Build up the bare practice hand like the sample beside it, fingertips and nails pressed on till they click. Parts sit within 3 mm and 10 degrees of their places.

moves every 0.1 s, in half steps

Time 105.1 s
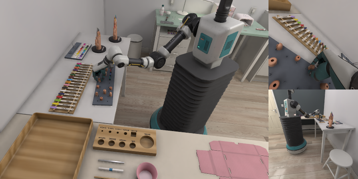C542 R454677469500600500400500498007t515531624i515562626m506544574r490540566l479539560e550651499

Rt500499500i500498500
Rt500504499i500495498m500500499r500500499l500500499
R503494500t501509497i501491496m500500497r500500497l500500497
R502482501500498500500t502512496i502490496l501500497
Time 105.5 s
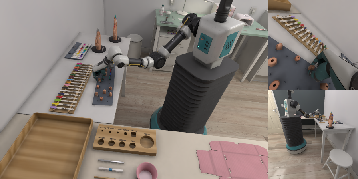C542 R454677469500600500400500498006t515531624i516559625m506544572r490540564l478539558e550651499

R501464506500494500500t501512497m500500497r500500497
R502454527500482500500m500500497r500500497l501501498
R504454554500468500500i501490497m500500497l501500498
R506464583500452500500m500500497r500500497l500500498
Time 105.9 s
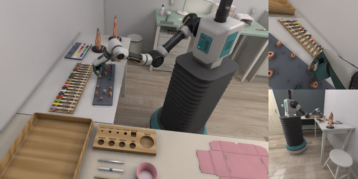C542 R454669476500600500402500481005t515532624i516560625m507544569r490540561l479540555e548651504

R507472599500440500500m500500497r500500497l500500498
R506488603500436500500
R505500601500438500500m500500497r500501498l500501498
R506522581498452499500
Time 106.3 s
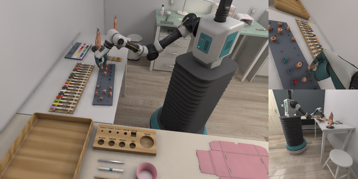C542 R455668497500600501419500442005t515532624i516560625m507544566r490540558l479541553e543654529

R504534554498468499500m500500497r500501498l500501498
R503540525498484499500
R503532510
R502518501m500501499r499502499l500501499
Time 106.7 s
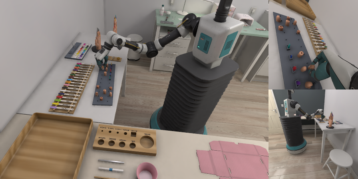C542 R455676502500600500425500434005t515532624i516560625m507544563r490541556l478541551e544654539

R503508500
hold
hold
hold
R503498500t501508498i501492498
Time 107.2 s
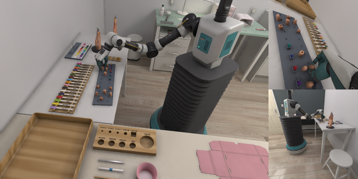C542 R455677502500600500425500434006t515532624i516560625m507545563r490543556l478542551e544654540

R503500500t500503499i500497499
Rt500499500i500501500
Rt500497500i500503500
Rt500495500i500505500
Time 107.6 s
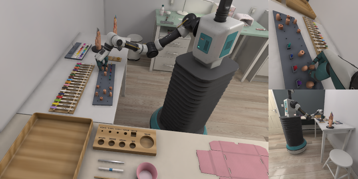C542 R455678502500600500425500434009t515530624i516563625m507545563r490543556l478542551e545655540

Rt500494500i499506500m500498503r500500503l500498503
Rt500496500m500499503r500499503l500499503
Rt500499500i500502500m500499508r500498507l501498506
R503484500m499500507r500499504l501499503
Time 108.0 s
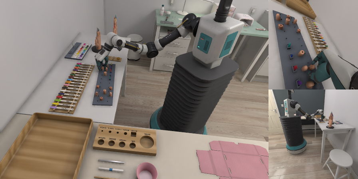C542 R455678502500600500425500434015t515525624i515568625m507543569r490541561l478540555e545655540

R503468500
R501462498500514500500r500500502l500500502
R503468500500534500500m500500502
R504480498500552500500m500500502r500500502
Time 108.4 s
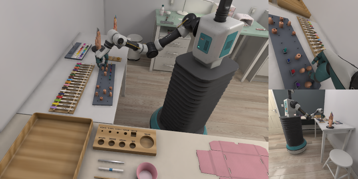C542 R455672502500600500416500446015t515526624i515568625m506543572r490541564l478540558e544654538

R503486500502562501500m500500502r500500502l501500502
R503490500502566501500
R503490500502566501500m500500501
R503490500500566500500r500499501l500499501
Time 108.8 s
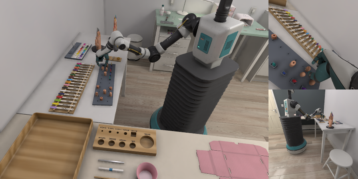C542 R455670502500600500401500490015t515526624i515568625m506543574r490541565l479540559e547657529

R501490498500566500500
R501490498502566501500
R503490500502566501500
R503490500500566500500
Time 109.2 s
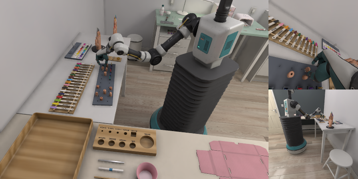C542 R455669502500600499407500536015t515526624i515568625m506543574r490540566l478539560e547656517

R503490500501566498500t500501500
R503490500501566498500t500502500i500498500
R503488500502566501500t501506499i501493499m500500498r500501498l501501498
R504488501502566501500t500501500i500498500m500501500r500501500l501500499
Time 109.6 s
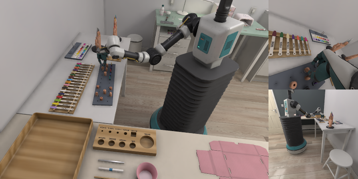C542 R455667502500600500433500574010t515529624i516564625m506543573r490540565l479539559e544650508

R504488501500564500500t500505499i500495499m500500499r500500499l500500499
R503492500500556500500t500500501i499500500m500500501r500500501l500500501
R502496501500548500500t500504499i500495499m500500499r500500499l500500499
R503502500500534500500t500499500i500499500m500500501r500500501l500500501
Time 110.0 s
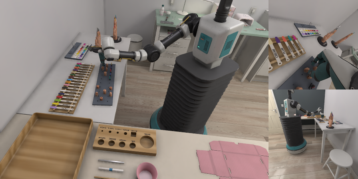C542 R455667503500600500463500593007t515531624i516562625m506543573r490540565l479539559e539640502

R504504501500524500500t500505499i500495499m500500499r500500499l500500499
R503504500500512500500t500498501i500503501m500500502r500500501l500500501
R503502500m500500501
R503500500500500500500
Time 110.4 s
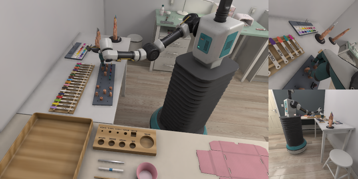C542 R455668503500600500473500596008t515531624i516563625m506543574r490540566l478539560e538638501

hold
Ri499500500
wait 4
R506508499
R507520498
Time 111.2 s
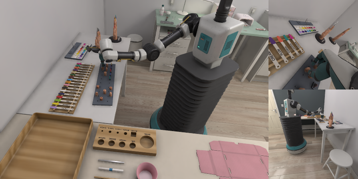C542 R456670503500600500473500596008t515530624i515563625m506543574r490540566l478539560e538638501

R507524498
R504518498t500505500i501495500
R503512500
R503506500t500505500i501495500
